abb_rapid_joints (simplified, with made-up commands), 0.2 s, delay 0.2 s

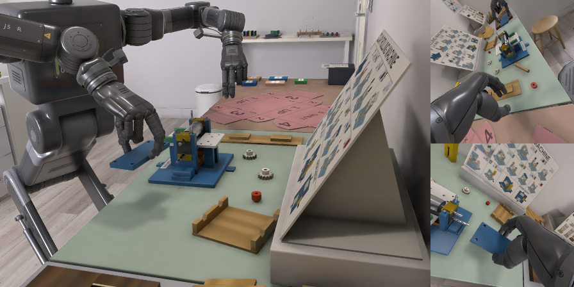R joints 119 40 -117 113 64 -50 65, 523 -106 122, 2 1 -100, 94 35 2, 47, tips 15 14 124, 24 76 125, 7 76 125, -10 40 58, -20 38 54. L joints 87 105 -82 131 105 -52 -24, 329 346 123, 0 0 -100, -71 71 0, 26, tips 15 -26 124, 24 -67 125, 6 -67 125, -10 -40 66, -21 -39 59. Torso joints 205. Base. Camera 1171 -513 402, -69 64 -34, 70 72 -5
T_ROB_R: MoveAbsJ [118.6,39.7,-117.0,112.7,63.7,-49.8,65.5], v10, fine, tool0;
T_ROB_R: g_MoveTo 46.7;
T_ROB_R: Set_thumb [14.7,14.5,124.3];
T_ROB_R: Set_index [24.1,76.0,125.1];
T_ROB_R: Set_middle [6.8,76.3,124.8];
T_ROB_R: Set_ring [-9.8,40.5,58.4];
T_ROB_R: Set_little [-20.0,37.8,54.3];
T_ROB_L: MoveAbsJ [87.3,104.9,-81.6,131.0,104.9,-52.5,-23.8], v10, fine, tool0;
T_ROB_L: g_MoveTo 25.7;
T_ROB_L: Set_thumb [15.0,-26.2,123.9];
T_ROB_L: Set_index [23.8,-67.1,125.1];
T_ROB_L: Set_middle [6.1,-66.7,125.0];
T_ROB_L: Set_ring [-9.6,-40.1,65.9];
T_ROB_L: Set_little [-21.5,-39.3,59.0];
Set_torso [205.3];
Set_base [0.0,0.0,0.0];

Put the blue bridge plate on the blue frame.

T_ROB_R: MoveAbsJ [122.4,29.6,-111.9,113.0,69.6,-54.5,69.5], v300, fine, tool0;
T_ROB_R: g_MoveTo 32.0;
T_ROB_R: Set_thumb [17.8,49.7,115.1];
T_ROB_R: Set_index [22.4,58.9,121.3];
T_ROB_R: Set_middle [5.4,59.0,119.8];
T_ROB_R: Set_ring [-10.4,40.0,58.2];
T_ROB_R: Set_little [-19.2,37.7,54.5];
T_ROB_L: g_MoveTo 25.6;
T_ROB_L: Set_thumb [15.2,-26.1,123.9];
T_ROB_L: Set_index [23.6,-67.0,125.7];
T_ROB_L: Set_ring [-9.6,-40.2,65.5];
T_ROB_L: Set_little [-21.3,-39.3,59.1];
Set_base [0.1,-0.1,0.0];
